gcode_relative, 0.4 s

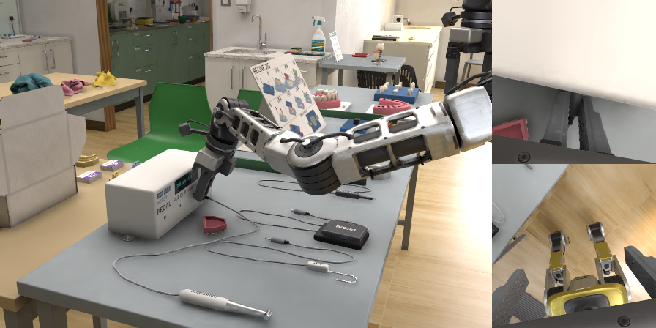R 279 -24 300, 0 0 -100, 0 -100 0, 110. L 599 445 47, 30 21 -93, 57 -82 0, 12. Camera -377 976 494, 79 -53 -32, -55 -83 1

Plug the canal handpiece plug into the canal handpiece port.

T1 G91 G1 X-0.5 Y-0.2 Z0.0
T2 G91 G1 X0.4 Y0.7 Z0.0 A-0.4 B-0.1 C-0.1 S29.4
